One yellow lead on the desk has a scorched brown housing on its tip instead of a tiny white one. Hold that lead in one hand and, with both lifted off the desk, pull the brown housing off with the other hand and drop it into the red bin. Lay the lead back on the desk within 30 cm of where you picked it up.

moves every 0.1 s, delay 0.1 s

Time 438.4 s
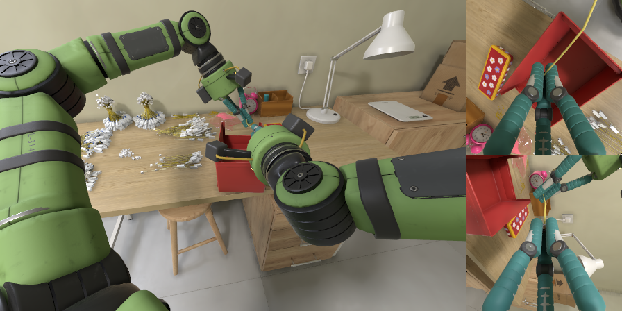C538 R517547335487522597455412514006e579502250 L513555362553585493461518410004e430521322

hold
R500500498
R501499495e499495495
R501498492
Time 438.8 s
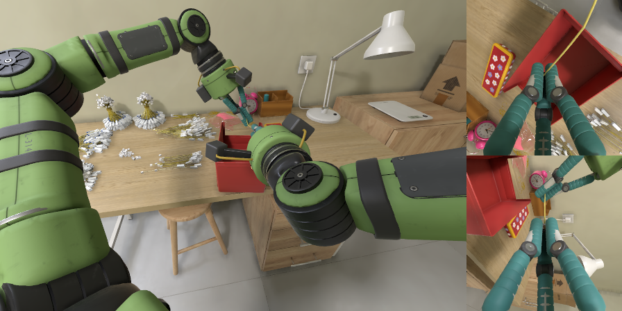C538 R517548335487522597455412514006e579502249 L513554362553585495461519410004e430521321

R501498490
R501498489
R502497489
R502497488
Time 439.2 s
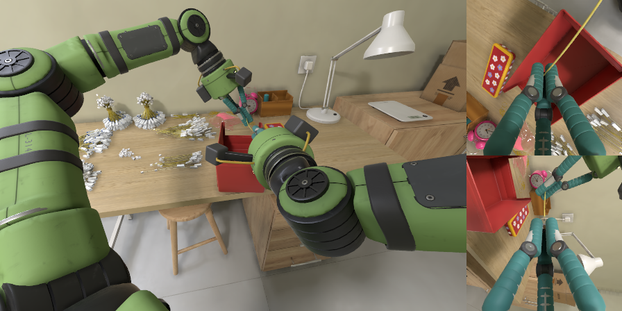C538 R517547332486522597455412514006e579500247 L513554362553585495461519410004e430521321

R502497487
R502497485
R502496484
R502497488
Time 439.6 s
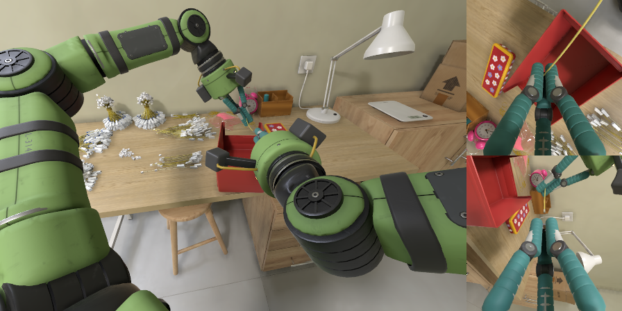C538 R518546327487522597455412514006e580499245 L513554362553585495461519410004e430521321

hold
hold
hold
R499502505497500502500 L495501504502504502500
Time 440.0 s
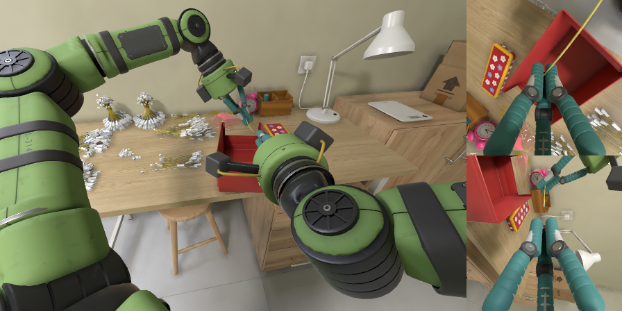C538 R519545324487522597455412514006e581498243 L513554362553585495461519410004e430521321

R498503509495500504500 L490501509504508504500
R498506516492500506500 L483502515506514506500
R497508520490499507500 L479503519508518507500
R498509522488499508500e499505507 L476504521509520508500
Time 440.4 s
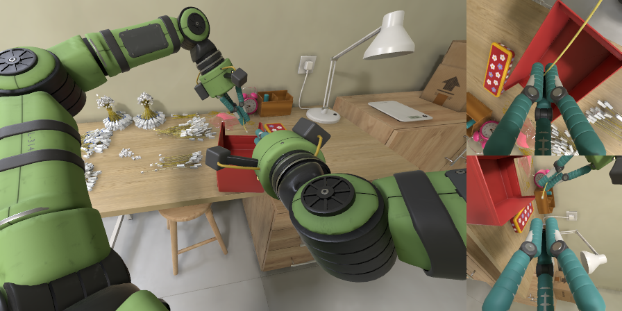C537 R518546327486526596459411518006e581499244 L510554364550587494453521414004e432520322

R497509523488499509500e498504507 L475504522509521509500
R497509522488500509500 L475503522509521509500
R497509522488500509500 L475503522509521509500
R497509522488500508500 L475504522509521509500
